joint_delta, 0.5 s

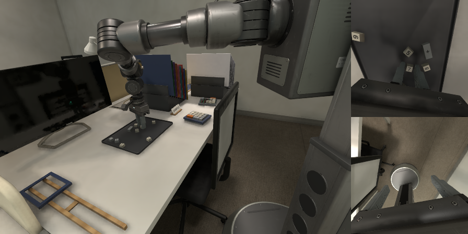R joints 124 25 -103 141 -67 21 -153, 351 -163 1034, 0 0 -100, 0 -100 0, 110. L joints 83 81 -113 90 -60 -1 49, 359 628 770, 0 0 -100, 76 65 0, 24. Torso joints 709. Camera -436 486 1184, 90 -4 -43, -7 -100 -6

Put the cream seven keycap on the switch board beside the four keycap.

L496498499496504501499491
